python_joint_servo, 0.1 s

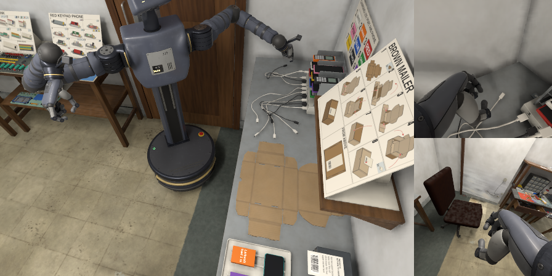R joints 81 83 -37 124 -102 105 -98, 425 -391 1181, 24 25 -94, 72 -70 0, 13, tips 17 28 106, 17 67 108, 6 43 74, -10 40 66, -22 39 60. L joints 95 133 -110 100 -142 74 -44, 74 793 882, 25 36 -90, 82 -57 0, 10, tips 18 -29 106, 18 -65 108, 6 -43 74, -10 -40 66, -21 -39 60. Torso joints 659. Base. Camera 1203 -94 1804, -62 16 -77, 33 94 -6
right.servo_j([1.422, 1.453, -0.644, 2.163, -1.775, 1.829, -1.704])
right.gripper.move(0.013)
right.move_thumb(0.017, 0.028, 0.106)
right.move_index(0.017, 0.067, 0.108)
right.move_middle(0.006, 0.043, 0.074)
right.move_ring(-0.010, 0.040, 0.066)
right.move_little(-0.022, 0.039, 0.060)
left.servo_j([1.654, 2.322, -1.917, 1.746, -2.482, 1.299, -0.775])
left.gripper.move(0.010)
left.move_thumb(0.018, -0.029, 0.106)
left.move_index(0.018, -0.065, 0.108)
left.move_middle(0.006, -0.043, 0.074)
left.move_ring(-0.010, -0.040, 0.066)
left.move_little(-0.021, -0.039, 0.060)
torso.move(0.659)
base.move(0.000, 0.000, 0.000)

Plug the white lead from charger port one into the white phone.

right.servo_j([1.424, 1.436, -0.645, 2.160, -1.781, 1.834, -1.704])
right.move_thumb(0.017, 0.027, 0.106)
right.move_index(0.017, 0.068, 0.107)
right.move_little(-0.021, 0.039, 0.060)
left.servo_j([1.649, 2.305, -1.919, 1.753, -2.482, 1.294, -0.774])
left.move_thumb(0.017, -0.029, 0.107)
left.move_ring(-0.010, -0.040, 0.065)
base.move(0.004, 0.000, 0.025)
